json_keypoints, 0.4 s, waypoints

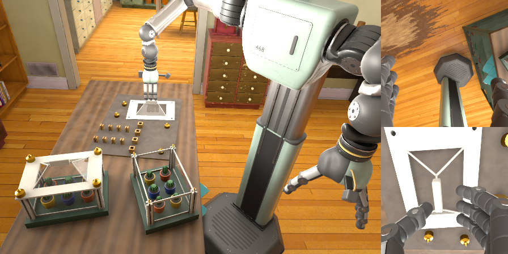R 249 -551 111, 1 2 -100, 62 78 2, 32, tips 0 -26 145, 23 24 146, 0 24 146, -23 24 146. L 448 381 378, -1 0 -100, 40 -92 0, 126, tips 0 76 145, 23 -74 147, 0 -74 147, -23 -74 147. Base. Camera 931 440 847, -56 -56 -61, -74 67 6
{"right": {"points": [248.1, -553.3, 231.2, 232.6, -571.6, 110.7, 265.1, -530.8, 111.6], "thumb": [0.0, -25.7, 145.0], "index": [23.0, 24.3, 146.2], "middle": [0.0, 24.1, 146.4], "ring": [-23.0, 23.7, 146.4]}, "left": {"points": [448.7, 381.2, 497.8, 477.4, 314.6, 377.5, 418.5, 448.3, 378.1], "thumb": [0.0, 75.7, 144.9], "index": [23.0, -74.1, 146.5], "middle": [0.0, -74.1, 146.5], "ring": [-23.0, -74.1, 146.5]}, "base": [0.0, 0.0, 0.000]}

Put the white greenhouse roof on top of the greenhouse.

{"right": {"points": [241.6, -562.7, 218.7, 226.0, -582.4, 98.5, 259.1, -541.9, 98.9], "thumb": [0.0, -25.9, 144.9], "index": [23.0, 24.4, 146.1], "middle": [0.0, 24.2, 146.4], "ring": [-23.0, 23.8, 146.3]}, "base": [0.1, -0.1, 0.000]}
